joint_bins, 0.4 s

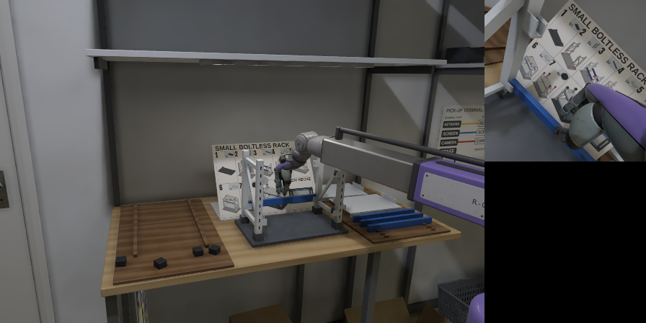R joints -26 92 274 -3 -55 6, 829 381 124, 0 1 -100, 94 35 0, 20, tips 15 30 122, 21 65 123, 4 65 123, -13 65 119, -28 67 108. Torso joints 693. Base. Camera -348 678 544, 96 -12 -25, -12 -99 1

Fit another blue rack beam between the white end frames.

124 129 107 114 126 136 56 128 127 128 128 128 128 128 128 128 128 129 128 128 129 128 128 128 128 128
